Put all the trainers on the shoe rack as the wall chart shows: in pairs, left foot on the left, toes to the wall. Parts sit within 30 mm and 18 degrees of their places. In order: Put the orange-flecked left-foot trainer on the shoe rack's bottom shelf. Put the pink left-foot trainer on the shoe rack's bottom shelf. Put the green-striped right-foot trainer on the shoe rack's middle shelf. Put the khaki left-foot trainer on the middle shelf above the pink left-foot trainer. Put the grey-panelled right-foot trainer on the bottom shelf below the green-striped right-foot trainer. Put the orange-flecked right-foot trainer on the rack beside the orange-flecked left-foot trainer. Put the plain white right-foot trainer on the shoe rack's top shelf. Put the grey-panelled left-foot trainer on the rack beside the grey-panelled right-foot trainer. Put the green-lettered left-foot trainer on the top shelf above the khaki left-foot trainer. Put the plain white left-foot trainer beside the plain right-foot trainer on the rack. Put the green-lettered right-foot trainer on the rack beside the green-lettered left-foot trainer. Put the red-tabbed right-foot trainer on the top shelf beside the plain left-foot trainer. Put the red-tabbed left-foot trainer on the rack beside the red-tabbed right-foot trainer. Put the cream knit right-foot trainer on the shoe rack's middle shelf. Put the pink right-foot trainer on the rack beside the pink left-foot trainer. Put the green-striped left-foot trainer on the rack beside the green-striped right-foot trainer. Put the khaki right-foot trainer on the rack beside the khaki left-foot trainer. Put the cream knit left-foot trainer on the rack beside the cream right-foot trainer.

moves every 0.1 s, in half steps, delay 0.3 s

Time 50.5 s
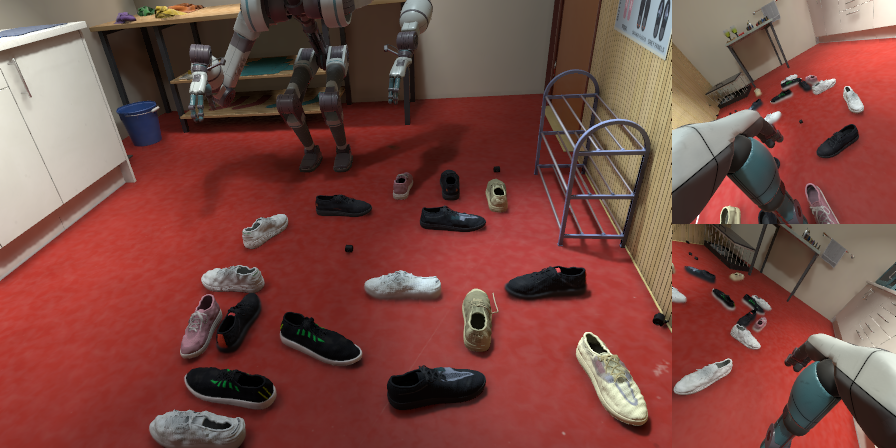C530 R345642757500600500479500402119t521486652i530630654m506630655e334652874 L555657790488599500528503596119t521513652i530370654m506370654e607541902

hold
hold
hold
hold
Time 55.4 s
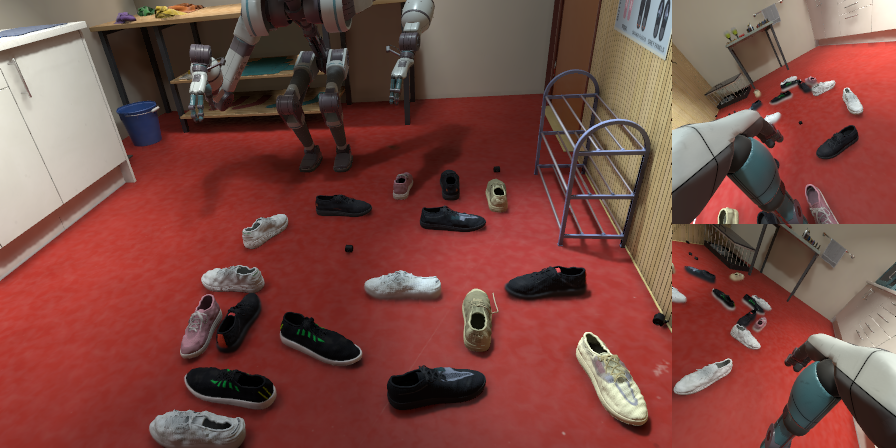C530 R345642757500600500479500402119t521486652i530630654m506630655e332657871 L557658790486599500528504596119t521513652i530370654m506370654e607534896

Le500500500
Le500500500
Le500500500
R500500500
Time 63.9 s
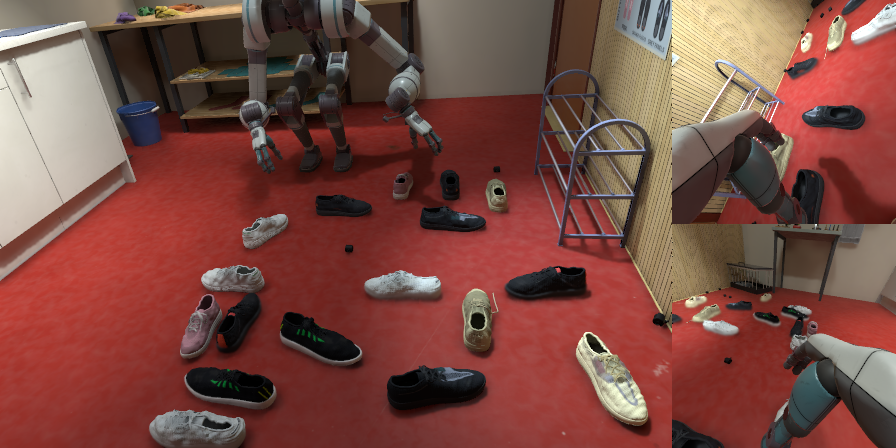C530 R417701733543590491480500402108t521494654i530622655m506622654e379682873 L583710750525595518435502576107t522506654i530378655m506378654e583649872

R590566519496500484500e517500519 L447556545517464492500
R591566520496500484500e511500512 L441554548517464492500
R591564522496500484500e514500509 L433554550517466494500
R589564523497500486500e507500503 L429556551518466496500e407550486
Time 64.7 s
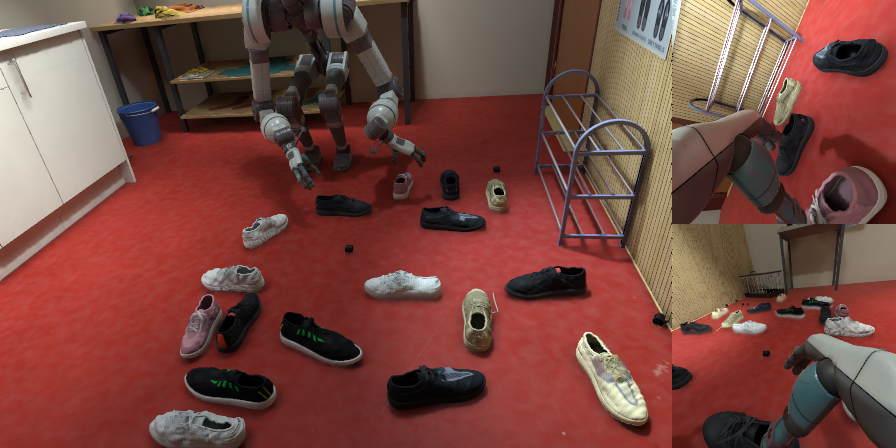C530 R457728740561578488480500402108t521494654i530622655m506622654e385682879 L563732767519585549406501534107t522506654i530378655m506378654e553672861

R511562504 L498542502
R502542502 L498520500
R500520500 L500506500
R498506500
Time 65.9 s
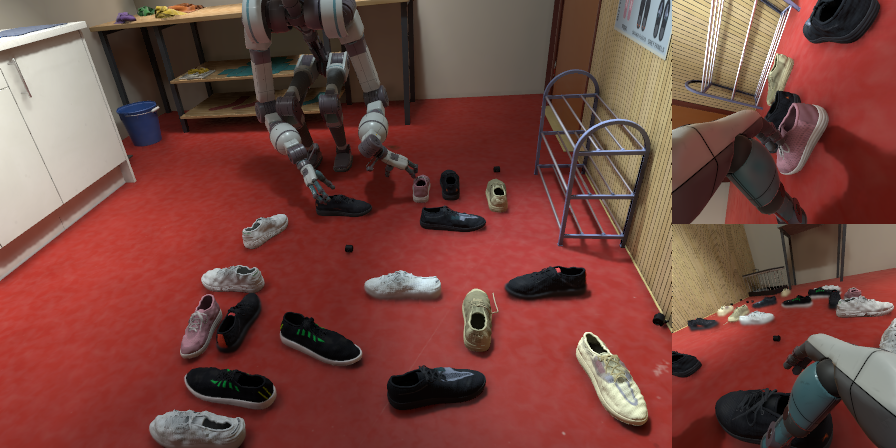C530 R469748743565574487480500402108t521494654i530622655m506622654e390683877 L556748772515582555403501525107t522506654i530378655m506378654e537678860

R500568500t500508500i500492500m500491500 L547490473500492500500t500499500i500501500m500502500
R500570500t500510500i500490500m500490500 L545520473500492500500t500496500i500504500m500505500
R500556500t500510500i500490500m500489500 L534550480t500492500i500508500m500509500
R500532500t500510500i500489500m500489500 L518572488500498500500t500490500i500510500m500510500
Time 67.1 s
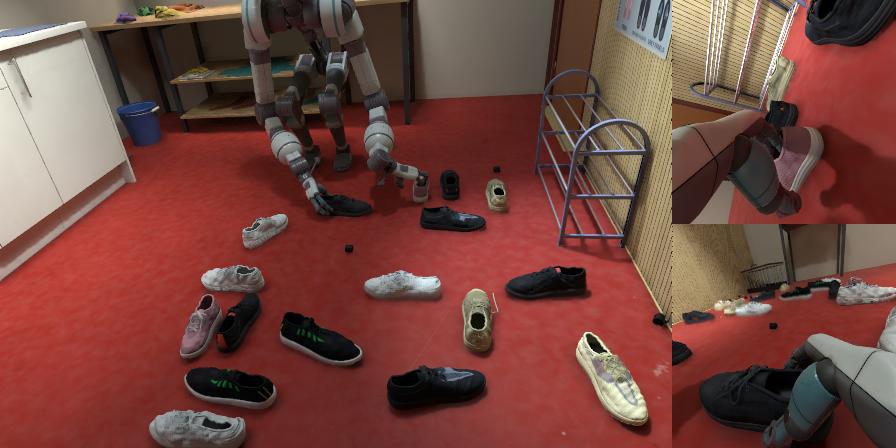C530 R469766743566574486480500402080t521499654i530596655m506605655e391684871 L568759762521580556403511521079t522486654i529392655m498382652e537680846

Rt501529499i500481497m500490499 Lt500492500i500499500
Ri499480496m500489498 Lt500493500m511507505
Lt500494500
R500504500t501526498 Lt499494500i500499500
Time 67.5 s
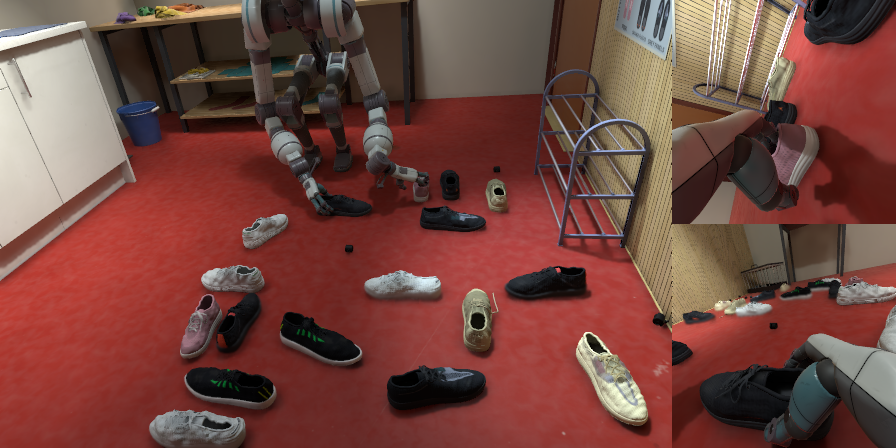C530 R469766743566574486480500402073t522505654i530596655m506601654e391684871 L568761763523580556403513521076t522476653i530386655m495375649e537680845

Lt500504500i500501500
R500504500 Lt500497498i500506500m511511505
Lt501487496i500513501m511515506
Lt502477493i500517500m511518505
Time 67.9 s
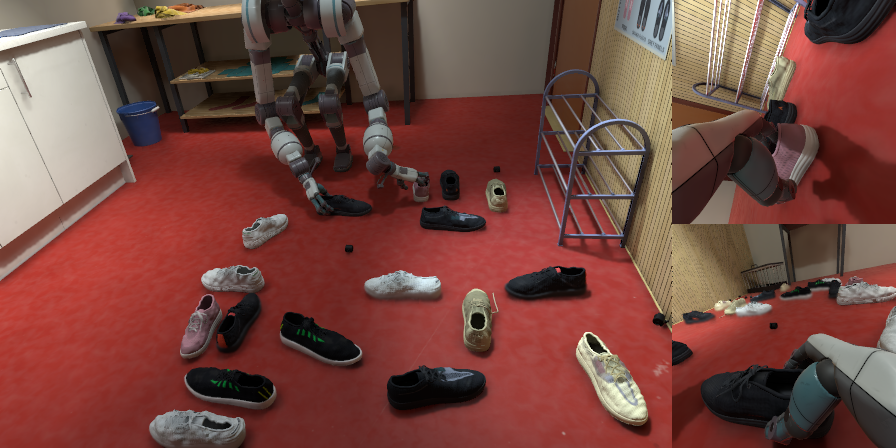C530 R469766743566574486480500402068t522507654i529594654m506598654e391684871 L568761763522580556403513521069t522468653i530385655m495374649e537680845

Lt502482495i500513500
Lt501491497
hold
Lt500501500
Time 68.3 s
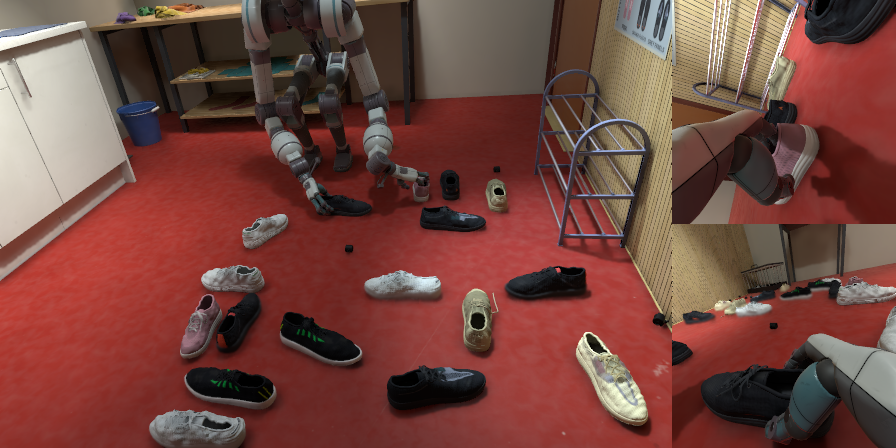C530 R469766743566574486480499402067t522508654i529594654m506598654e391684871 L568761763522580556403513521051t522457650i530397656m495375649e537680845

hold
hold
hold
hold
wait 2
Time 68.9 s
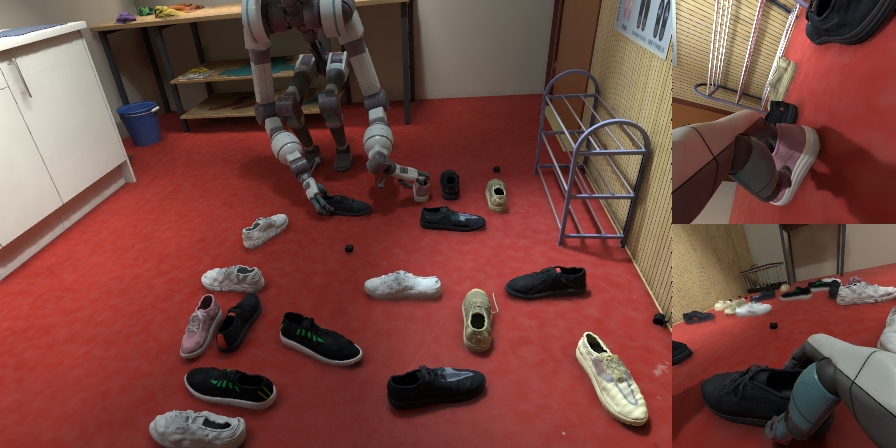C530 R469766743566574486480499402067t522508654i529594654m506598654e391684871 L568761762523580555403513521041t524449647i530401655m495375649e537680845

hold
hold
hold
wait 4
Rt500525498i500483497
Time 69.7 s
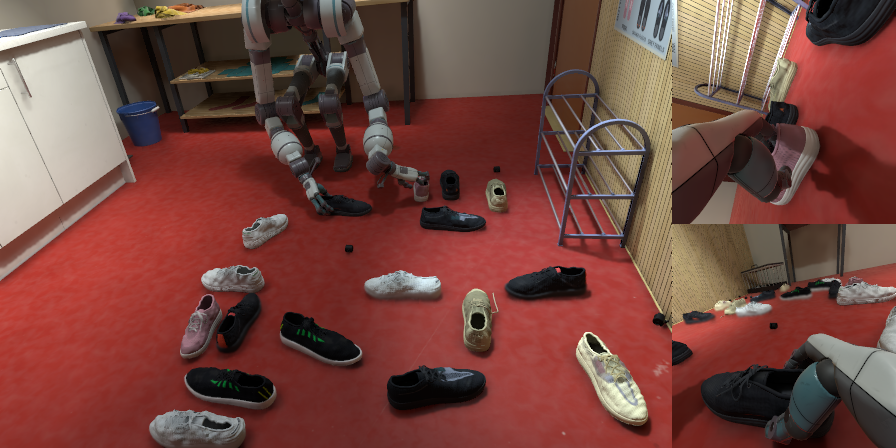C530 R469766743566574486480499402067t522508654i529594654m506598654e391684871 L568761762524580555403514521042t524449647i530400655m495375650e537680845

hold
hold
hold
hold
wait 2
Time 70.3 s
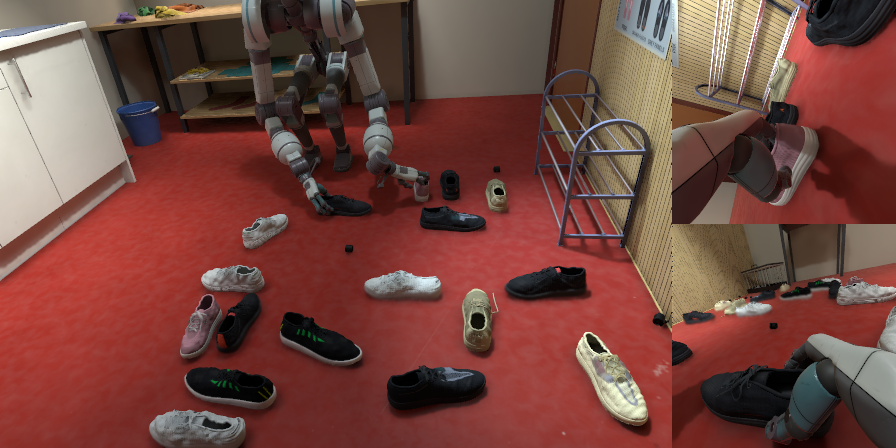C530 R469766743566574486480500402067t521508654i529594654m506598654e391684871 L568761762524580555403514521043t524449647i529398655m495374649e537680845

hold
hold
L494550526
hold
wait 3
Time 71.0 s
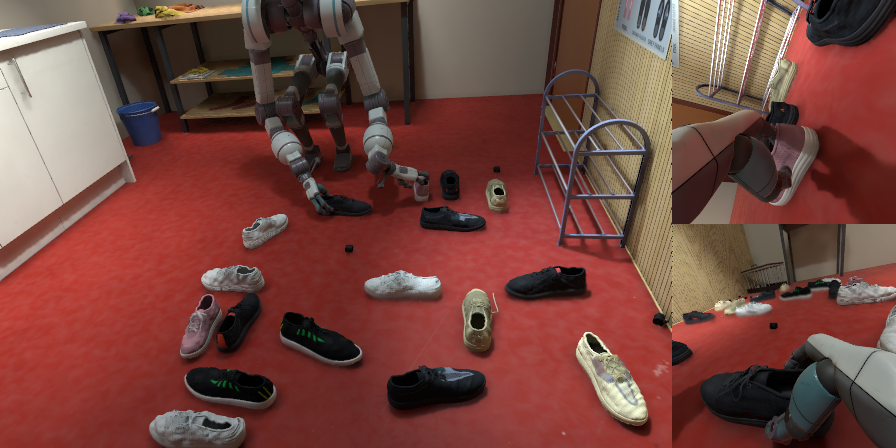C530 R469766743566574486480500402067t521508654i529594654m506598654e391684871 L568760762524580555403514521043t524449647i529398655m495375650e537680845

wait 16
Lt500503502i500503501m510516505
Lt500503501i500504500
Lt500500501i500506500
Lt500498499i500508500m511517505
Lt500497499
hold
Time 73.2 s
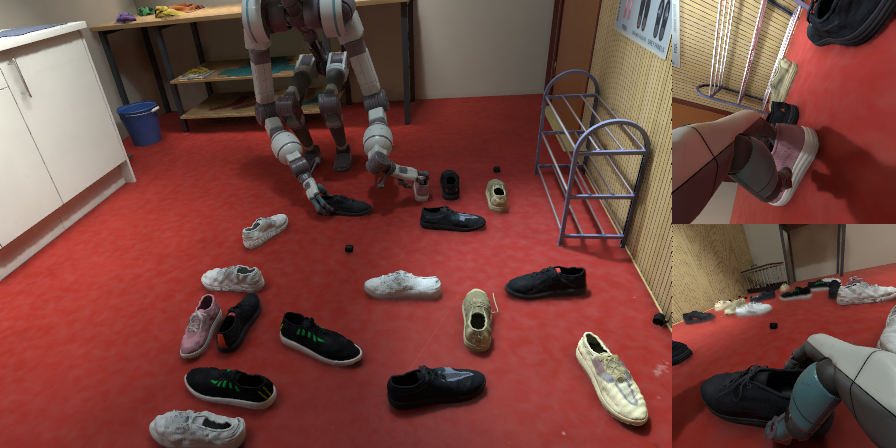C530 R469766743566574486480500402067t521508654i529594654m506598654e391684871 L568760762524580555403515521046t523451648i529396656m495374650e537680845

hold
hold
hold
hold
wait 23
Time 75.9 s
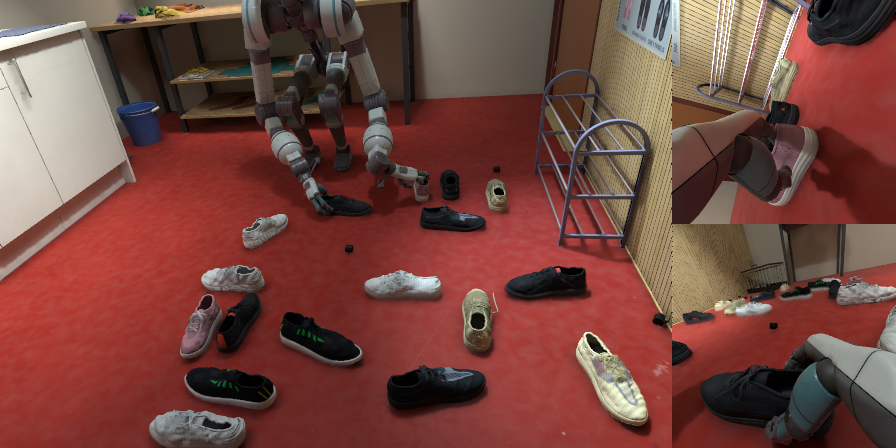C530 R469766743566574486480500402067t521508654i529594654m506598654e391684871 L568760763524580555403515521043t524449647i529397655m495375650e537680845

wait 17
R500502500 L495548522
R500494500 L495540522
R500478500 L495524522
R500452500 L495496522
R500428500 L497466521
R500406498 L496432517m505515502
R497394497i500485498e492494526 L497404507e525488529
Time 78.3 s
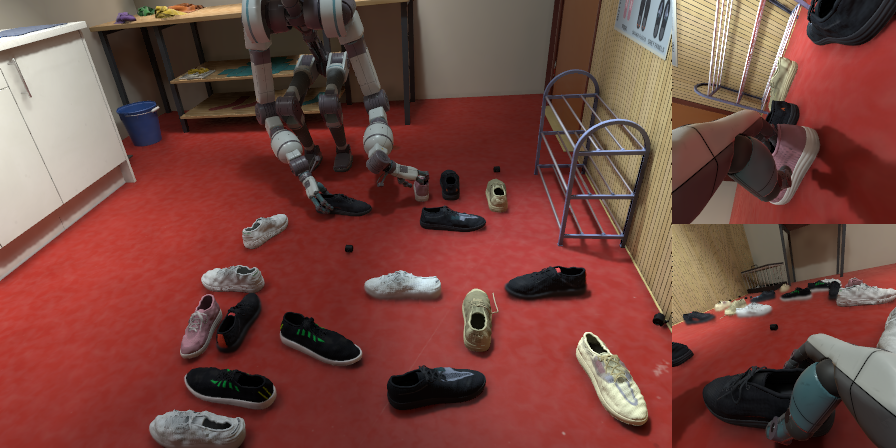C530 R469763743566574486480500402067t520508654i529593654m506598654e391684872 L568759763522580556403512521042t524449647i530398656m498376652e537680846

R487400495500504498500e495494524 L500400498500502508500t500489497i500512497m500514498e517490521
R467416489500510498500e502496526 L499416494501510506500e490500519
R439444483500520500500e495496524 L494446491501520504500t498520506i501503499m500500501e476504520
R415464476500526500500e493496522 L491470486502530502500t498522508i501500501m500497501e483502522
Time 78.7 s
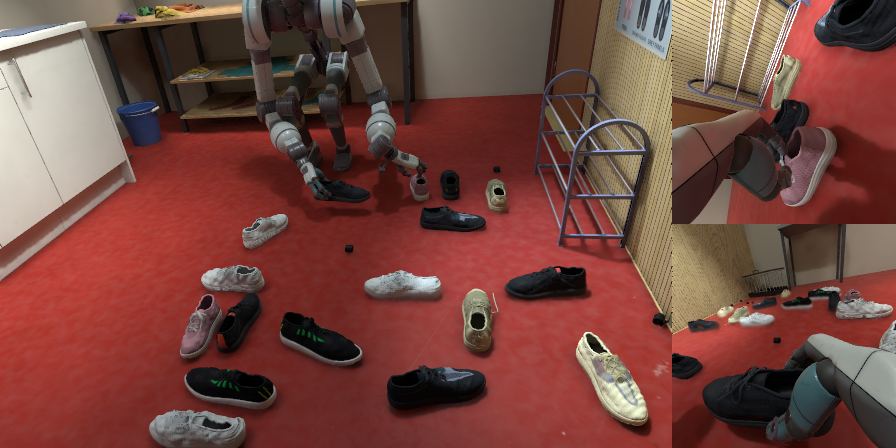C530 R468741743565574486479500402067t520508654i529593655m506598654e391683879 L567741765513582555402502521027t523447647i529406655m506394654e542678854

R401482477500532498500e499494525 L490488482502536500500t498516506i501501501m500500501e507494521
R393488479500534498500e491494523 L487496478502538500500t499503502i500503501m500505500
R389488482500534500500e471492517 L485498477500540498500t500498500i500504500m500505500
R386488487500534500500e467492516 L480498476500540498500t500497500i500504500m500505500
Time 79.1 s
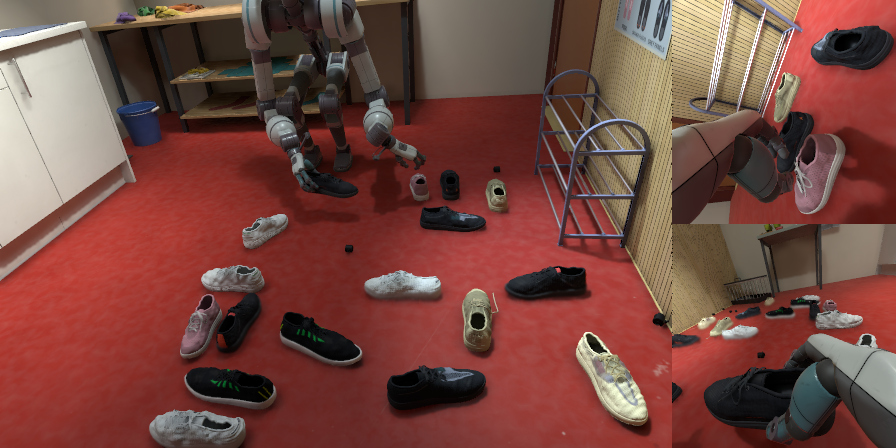C530 R454732739562575477465500406067t520508654i530593655m506598654e390682883 L566734763521582553407500536036t522460652i530412654m506397654e538678857

R388488495500536500500e472492523 L476498477500540500500i500505500m500505500
R388488503500536500500e490492529 L472498476500538502500i500504500m500505500
R392488510498536500500e508492535 L468498476498538500500t500498500i500504500m500505500
R391488516498536500500t503525499i500484497e504490536 L464498477498540500500i500505500m500505500
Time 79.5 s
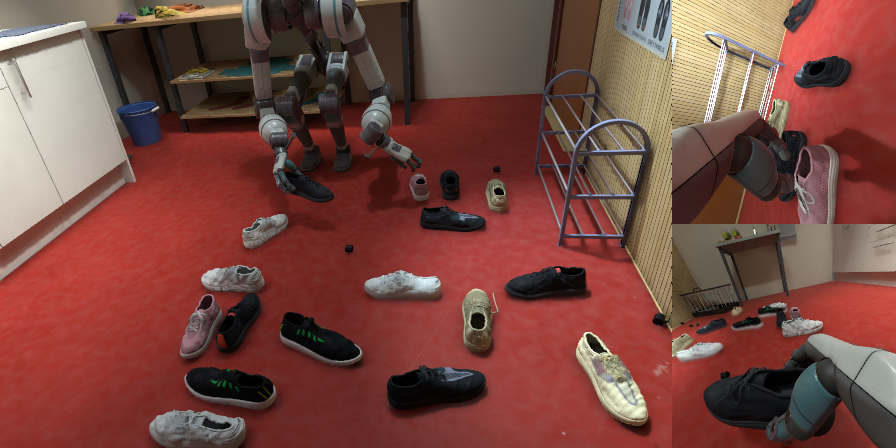C530 R430729735555574462443500418067t520508654i530593655m506598654e386681887 L563733757536581546421501561029t521459653i530417654m506404654e545675861

R391488527500536500500e515490540 L462498478500540500500t500498500m500505500
R393488533500536500500e509488541 L458498477500540502500t500498500i500505500m500505500
R399490543500536500500e508486543 L454498478500538502500t500498500i500505500m500505500
R400488549500536500500e513484546 L450498480500538500500t500498500i500505500m500505500
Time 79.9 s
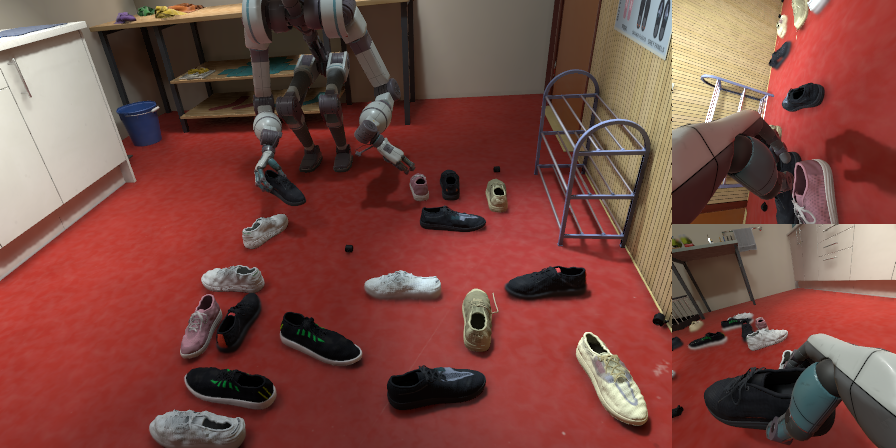C530 R407726736543574449424500435067t520508654i530593655m506598654e384679894 L557732752548581533442501581021t522457653i530422655m506410654e553672863

R405488559500534502500e505482548 L447498481498540500500t500498500i500505500m500505500
R408488564500534502500e511480551 L445498482498540502500t500497500i500505500m500505500
R412490571500534500500e521480555 L441498485500540500500i500505500m500505500
R417490576498534500500e506476554 L437498486500538500500t500497500i500505500m500505500
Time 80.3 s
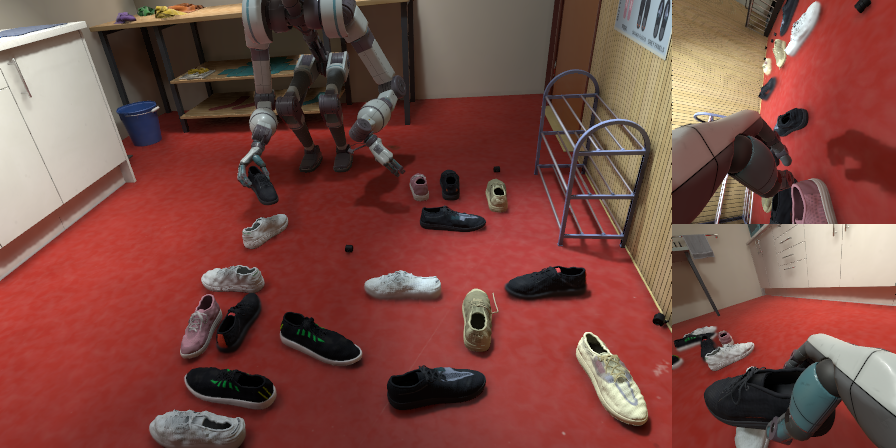C530 R385724745529574440410501457067t520508654i530593655m506598654e385676903 L547732747556581519467500594012t522455653i530428655m506416654e559668862

R422490581498534502500t504525499e508472555 L434498490500538502500t499497500i500504500m500505500
R427488584500532502500e519472555 L434496490500540502500t499497500m500505500
R430490590500532500500e512468555 L431498495500540500500t500497500m500505500
R432490591500530500500e507466556 L427498496498540500500m500505500
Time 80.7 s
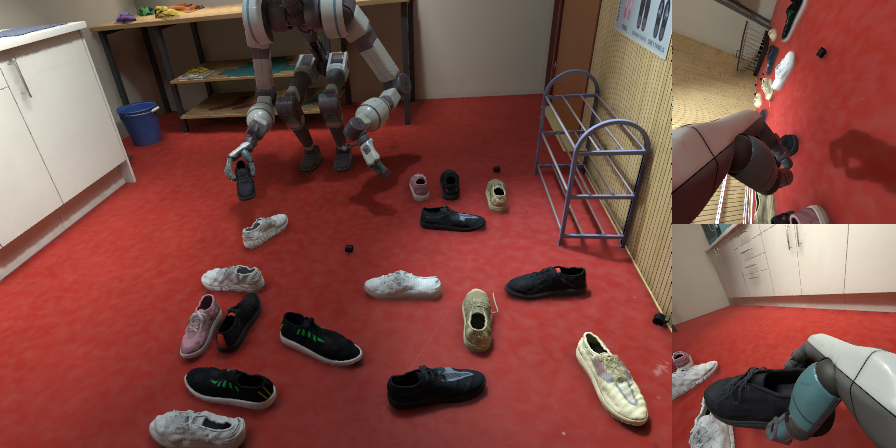C530 R364721762512574434402500482067t521507654i530593655m506598654e386670917 L532731743559581501499500600003t522451653i530434655m506423654e567665860

R437490594500530500500e521466555 L424498501498540502500t500498500m500505500
R441490593500530500500e518464551 L425498503500540502500m500505500
R448492588500528502500e497462548 L424498507500540500500m500505500
R458494575500522502500e497468540 L423498511500538500500t500495499i500504499m500501500
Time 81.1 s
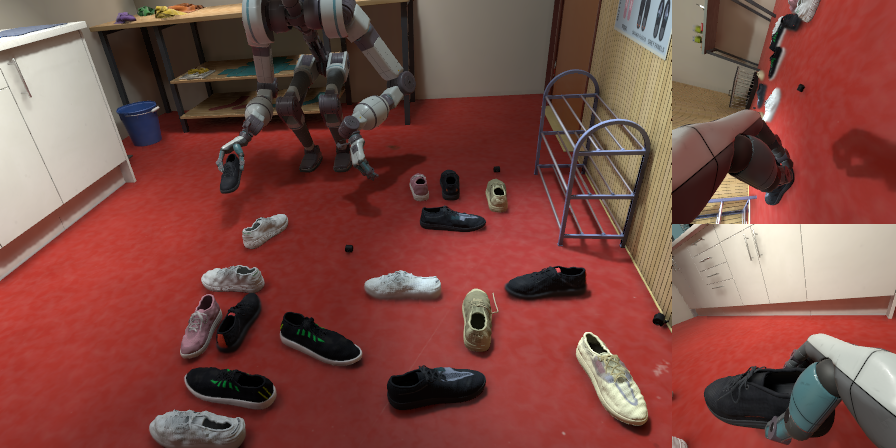C530 R349718781497574433400500504067t522507654i530593655m506598654e389662929 L517731741557581483528501596000t521450654i530434655m506429655e572662857

R471498552500516500500e508480527 L419498514500538502500
R486500530 L418498517500540502500t500496499
R494500512500504500500 L419498522500540502500
L420500526500540502500
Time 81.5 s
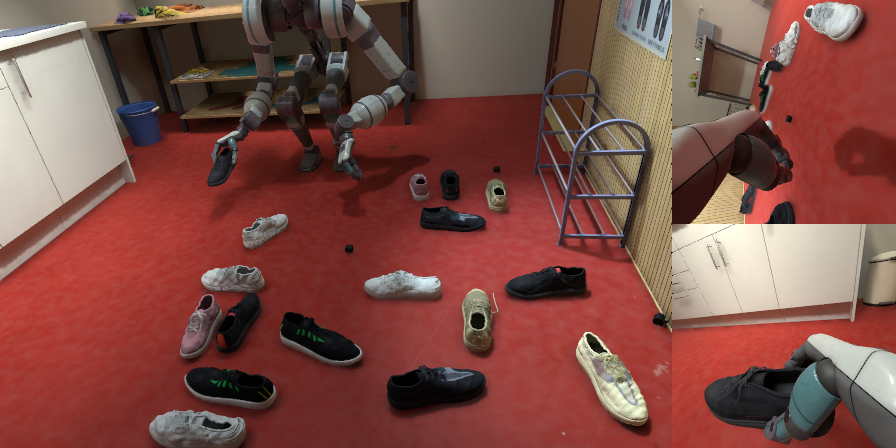C530 R340717795487574434402500519067t522507654i530593655m506598654e389657937 L502730743551580470551500586000t521449654i530434655m506433655e574661853

L418498529500540500500
L419498533500540500500e510496465
L418498537500540502500e512496460
L421498539500540502500
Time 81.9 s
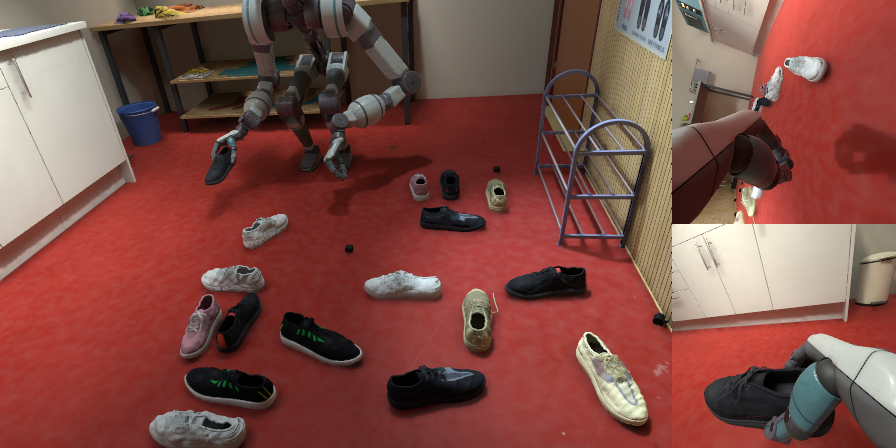C530 R338717797485574435402500522067t522507654i530593655m506598654e390655938 L484730747540580456573500568000t521449654i530434655m506432655e576660849

L421498542502540500500
L424498546502540500500
L429498547500538502500
L440500542500532502500
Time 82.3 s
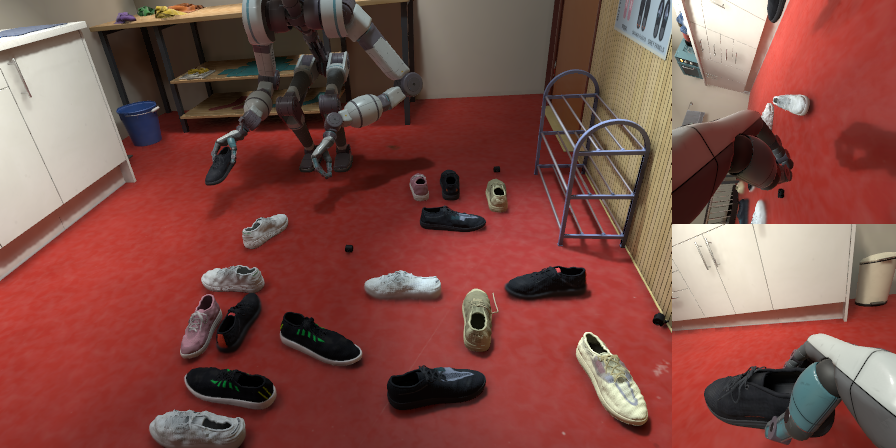C530 R338717797485574435402500522067t522507654i530593655m506598654e390656938 L467729755526580446590500544000t521449654i530434655m506432655e577660842

L459500528500522502500
L477500515502512502500
Rt501525498 L491500506t500497499i499503499
hold
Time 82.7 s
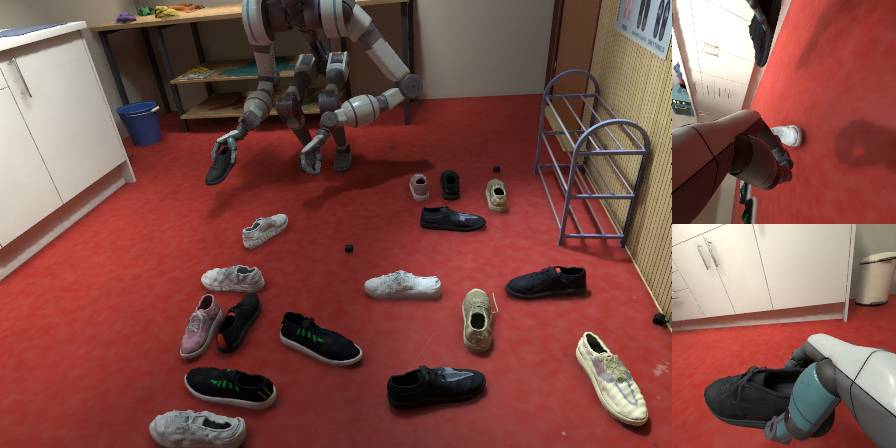C530 R338717798485574435402500522067t522507654i530593655m506598654e390656938 L452729764512580441598500521000t521449654i530434655m506432655e577660836

hold
L500500500500502500500i500503499m500501500
hold
L500500500500500500500
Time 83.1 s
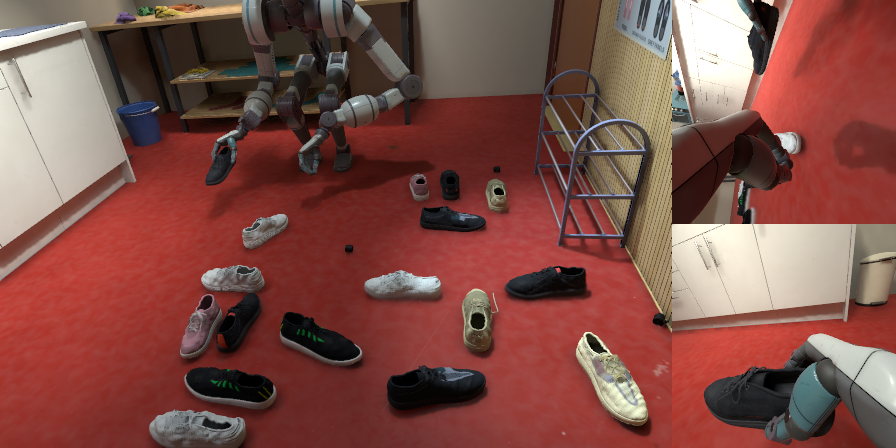C530 R338717797485574435402500522067t521507654i530593655m506598654e390656938 L450729765510580441598500517000t521449654i530434655m506432655e577660834

Lt501498499i500502499
hold
R500496500
Lt500497499i500503499
Lt500496499
hold
